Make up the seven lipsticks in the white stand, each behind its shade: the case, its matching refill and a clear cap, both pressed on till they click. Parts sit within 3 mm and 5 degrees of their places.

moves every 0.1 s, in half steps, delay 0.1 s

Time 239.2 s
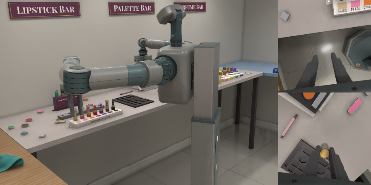C515 R503622796499600495595499469024e587569806 L416626603500600500574500567035e440562522

R406498378496500502500
R406498378
R408498376496500502500e369496496 Le498500504
R410498374
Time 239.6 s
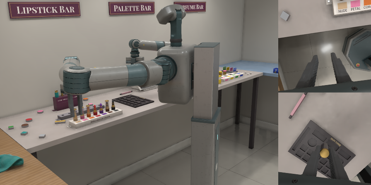C515 R487622778499600494595499469024e568568808 L416626603500600500574500567035e440562522

R412498375
R415496373498500502500
R417498371
R419498371496500503500e366496462
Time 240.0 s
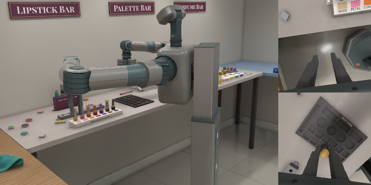C515 R473622758499600493595499469024e546568806 L416626603500600500574500567035e440562522

R419498369e365496454
R421498370e366496446
R423498368e366494438
R425498368498500502500
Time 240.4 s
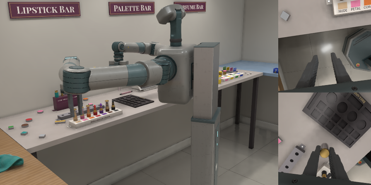C515 R460622737498600492595500469024e525567799 L416626603500600500574500567035e440561522

R427498366
R428498364496500502500
R430498363
R432498363
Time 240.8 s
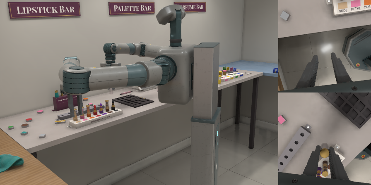C515 R448622716498600491595499469024e504566787 L416626603500600500574500567035e440562521

R434498363498500504500
R436500363e402494394
R441500368
R446502379498500502500
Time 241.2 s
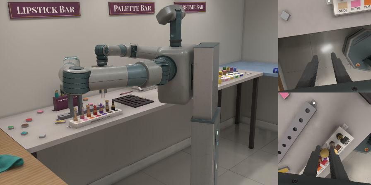C515 R437622694497599490595500469024e487566771 L416626603500600500574500567035e440562521

R458508400
R469510426
R483508456498500502500
R492504479
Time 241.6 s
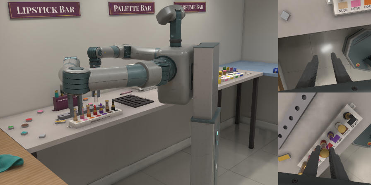C515 R429624677497599490595500469024e476565756 L416626603500600500574500567035e440562522

hold
hold
hold
hold
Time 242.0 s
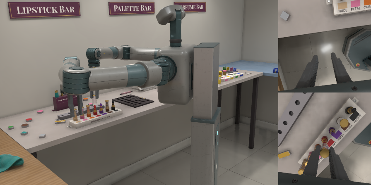C515 R428624674496599489595500469024e475566754 L416626603500600500574500567035e440562522

hold
R504498500
R506498503
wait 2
R504498502
hold
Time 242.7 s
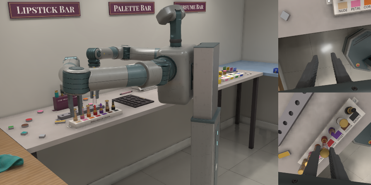C515 R429624674497599489595500469024e475566754 L416626603500600500574500567035e440562522

hold
R502520502
R502540504
R502550504
R502546504
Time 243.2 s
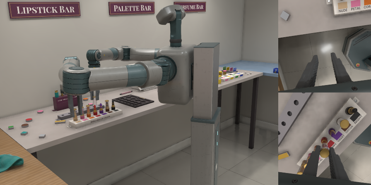C515 R428628675497599489595500469024e475568754 L416626603500600500574500567035e440562522

R503534506
R505524507
R503514506
R504510502
